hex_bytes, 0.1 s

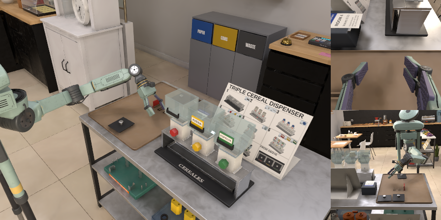R -40 800 1242, 49 70 -52, -72 0 -69, 75. Base. Camera 892, 0 54 84, 100 0 0

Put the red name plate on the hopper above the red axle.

80080080080080080060186D8B0803
